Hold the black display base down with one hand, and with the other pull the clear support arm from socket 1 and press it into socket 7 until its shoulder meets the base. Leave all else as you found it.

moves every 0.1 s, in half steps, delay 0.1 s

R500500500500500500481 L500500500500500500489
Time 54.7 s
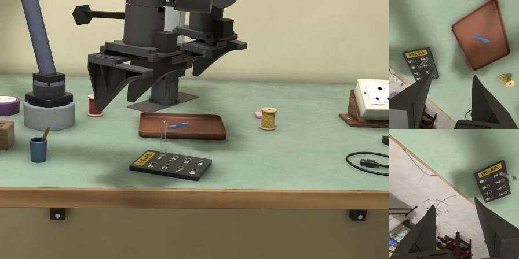C517 R475568485501600502555498584075 L497568533498600499558502582075

R500500502502500498500 L500500498
R500502508505502495463 L499500494498496498484
R502506519512506490500 L497502485499492496500
R504512531522508482481 L493504474497488493489
R509514545530514471500 L491506462494482491500
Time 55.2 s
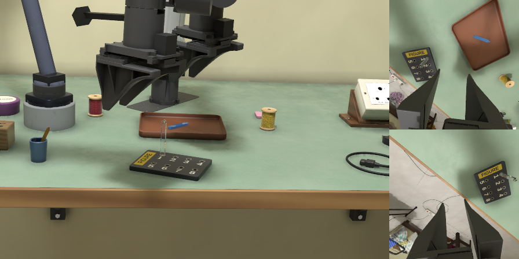C517 R475569485500600503555497583027 L497568533499600499557502582043

R518512553536516462481 L489508451492478488489
R530512555541520457500 L491512441491476486500
R538516555544522454500 L494516436491474484500
R544520554544522452500 L495518432489472484500
R547520550544522452500 L495518432489472484500
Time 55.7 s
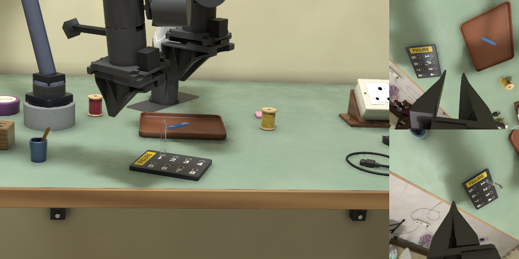C517 R474575493515597521560474576000 L494569528503600497549501587030

R551518549545522450500 L495520432489472484500
R555516544545522450500 L495520434487472483500
R555514540545522450500 L494524436487472483500
R556512538545520450500 L496526438487472483500
R555506533542518451500 L497528442489474484500
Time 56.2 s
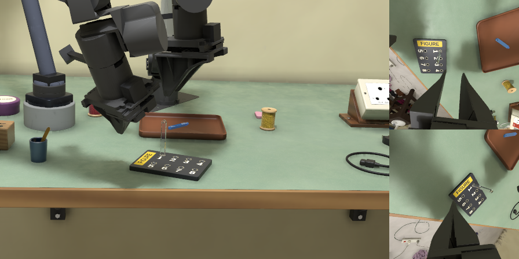C517 R476583500536585538561448560000 L492572520511599495537501593030

R552500527538516454500 L500528447489476485500
R547492520531512459500 L501524453490480488500
R542482515524510464500 L502518460490484490500
R537478509
L501514474
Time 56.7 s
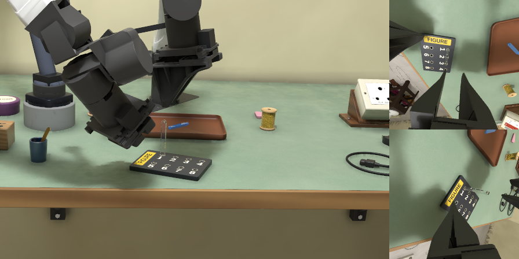C517 R481588504552571548555429545000 L492575516517598493527502596030

hold
L500512480497496495500
hold
hold
R506498509507500495500 L500522482497496495500
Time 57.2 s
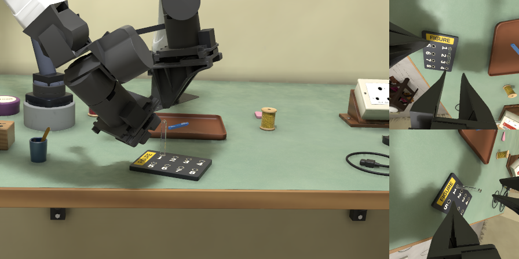C517 R484586505557566549551425543000 L492575515519598492525503597030

R512510523509496496500 L498538479
R516520532513494496500 L497548475495494497500
R517534536 L495558476495494497500
R511542535512494500500 L492562480
R505544527510496500500 L493564482
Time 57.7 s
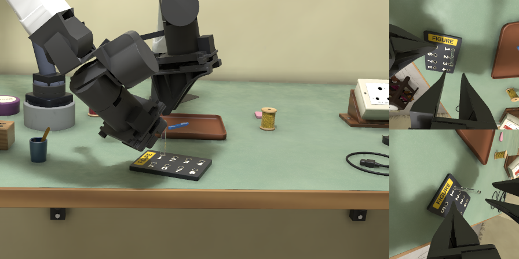C517 R486589507557564551549423542000 L492579513519598490524505597030

R502538521508498500500 L493562484
R501534515506498499500 L496562489
R499530506502500502500 L497556493501498496500
R495530493497502505500 L497550495501498496492
R478546485489504514500 L497542495
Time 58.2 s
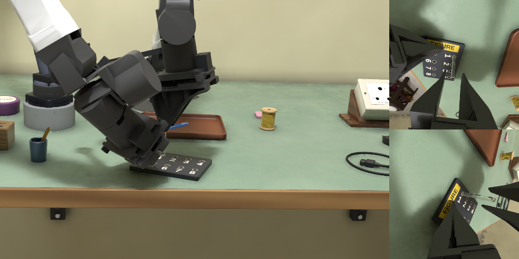C517 R487595509556564553550423540000 L491586512519598489523506597030

R453572478482506529500 L497536495503498496484
R426600473477508542500 L499532496
R396628467470508557500 L499528496502498498487
R363652460463508572500
R329672456456508587500
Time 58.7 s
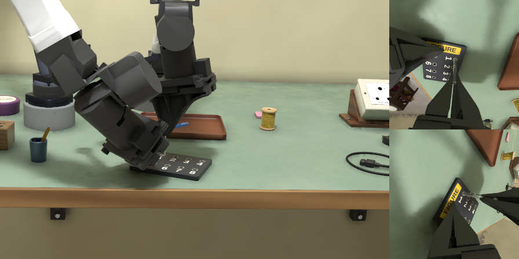C517 R486596508555565552551424541000 L491587512520597489523507597004

R318680453455508593500
R320676452
hold
R324668451
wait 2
L499510496498498498500
L499488485492498498500
L501462476484498499500
L501436465475500501500
L500418459469500500500
L499404455463500501500
L499396453461500500500
L499394453
L499396453461500500500
hold
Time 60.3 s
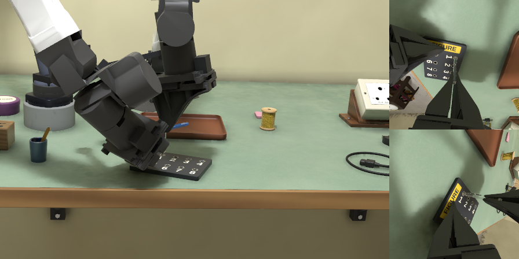C517 R485598508554567552553426541000 L491584511520597485523510597004

hold
hold
L497476483489500502500
L504490491498502502500
L513506495508504502500
L521514486512504500500
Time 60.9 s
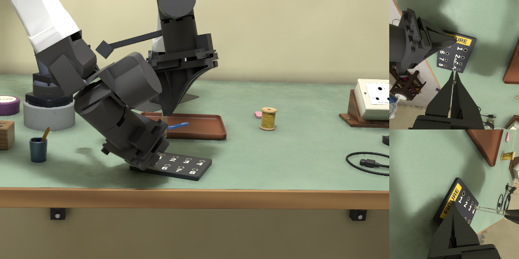C517 R485598508554567552553426541000 L492577508520595477523519596004

L527520477516504501500
L532530472518502502500
L532532474518502502500
L529526475516502501500
L527522479
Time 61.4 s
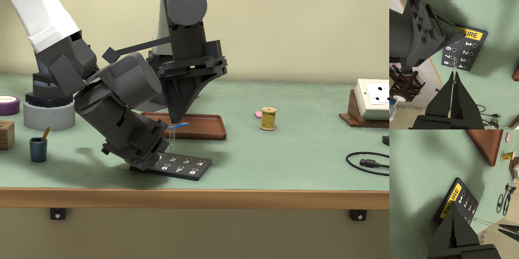C517 R485598508554567552553426541000 L496579501521596480523515596004

L524522482514504503500
L521524488
L520524492
L515522497512502502500
L512518500
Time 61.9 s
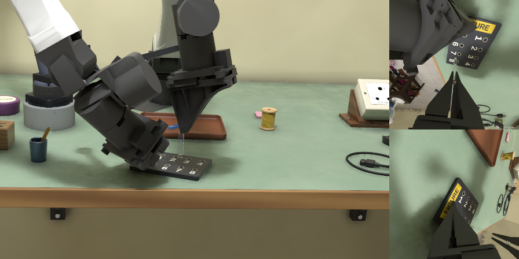C517 R485598508554567552553426541000 L500581497521596483523512596004

L508514500
hold
hold
hold
L504518513510500502500
L502522521514498503500
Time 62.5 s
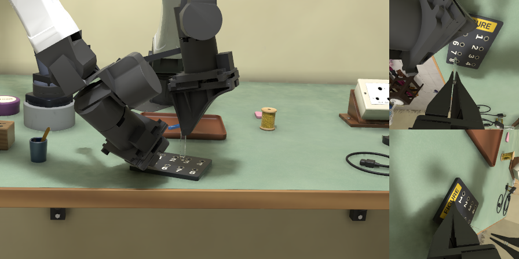C517 R485598508554567552553426541000 L501582496521597484523511597004

L502528523516498501500
L502534523
L502542519518498502500
L504548519518498502500
L504556519520498502500
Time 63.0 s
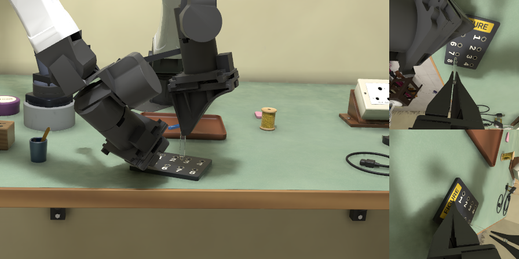C517 R485598508554567552553426541000 L500582497521597487523508597004

L504556519520498502500
L505546517
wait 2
L503550525516500501500
L501566537520500500500
L500580549526500501500
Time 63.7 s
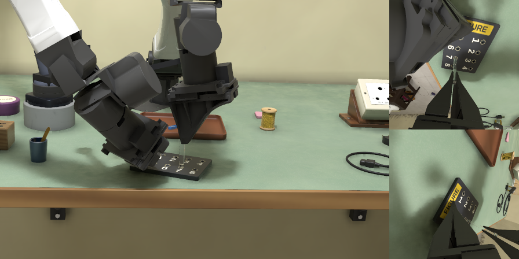C517 R485598508554567552553426541000 L500586498520597490523505597004

L502590562533500500500
L503596568539500500500
L504600574543500500500
L505604578545500499500
L504610582547502499500
L506610585549502500500
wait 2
L504582562537500499500
L502556541525500499500
L502530521513500498500
L499504504502500500500
L499486494496500499500
L500472488490500500500
L500470488
L500472488490500500500
L500472488
hold
R328664451454506587500 L500472488490500500520
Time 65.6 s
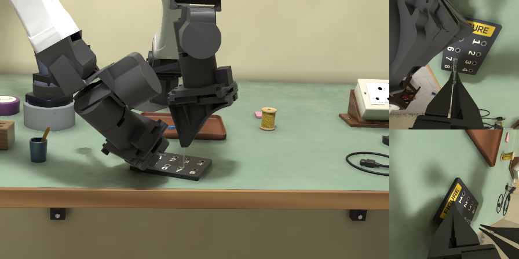C517 R485598508554566552553425541000 L500587498520597488523507597004

R351648458460508576500 L500474490492500500500
R378628466467508565500 L499472494494500501500
R406608471473508552500 L497464504498500502500
R431586478480506541500 L497456514502500500504
R452564484486506530500 L496454520510500502500
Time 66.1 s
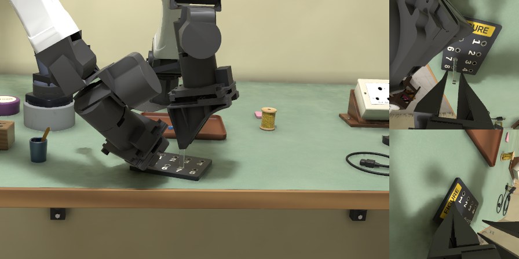C517 R485597509554566552552425541000 L500587498520597488523507597024

R467544491492504521500 L497452524514502503512
R476516495495502515500 L502438523514502503500
R484488499498500510500 L506432520513504505520
R478464498500498508500 L516430499504504503500
R469440492500496508500 L527430475492504500515
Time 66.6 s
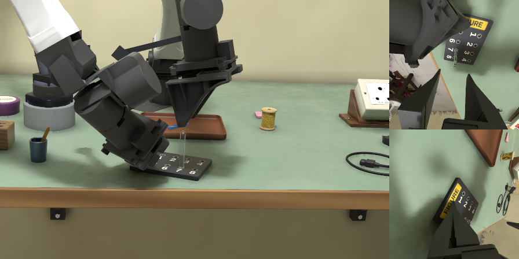C517 R486595509556564552550424541000 L500575498520597488523508597060

R464418485500494502500 L537438467486502499500
R464400475499496494535 L541452467486502499500
R457404469500496492500 L535476480492502500500
R451418470501498494540 L525496495502502502500
R454442476500498498540
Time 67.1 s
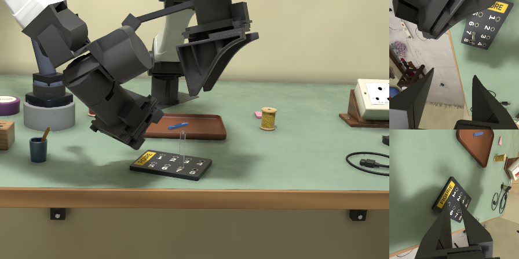C517 R482583505556565552550424541032 L506559489524593471524523594075

R462458484502498500524 L505516515511504504500
R473472493502496500500 L498526528
hold
hold
hold
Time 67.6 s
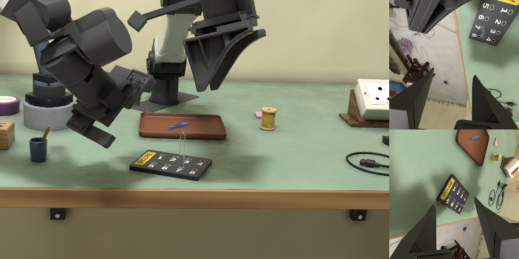C517 R476578502556565551551424541075 L508559486524592468524526594075

hold
hold
hold
hold
hold
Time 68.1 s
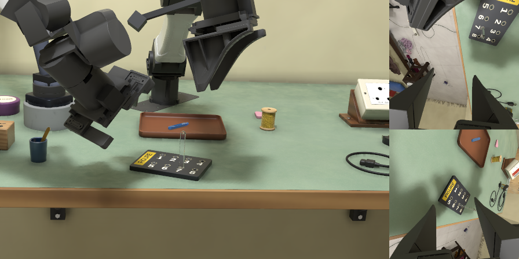C517 R475578502555566551551425541075 L508559486524592468524526594075

hold
hold
hold
hold
hold
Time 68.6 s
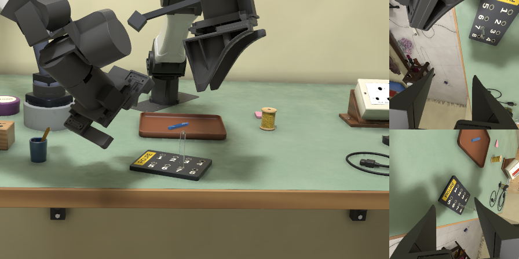C517 R475578502555566551551425541075 L508559486524592468524526594075

done
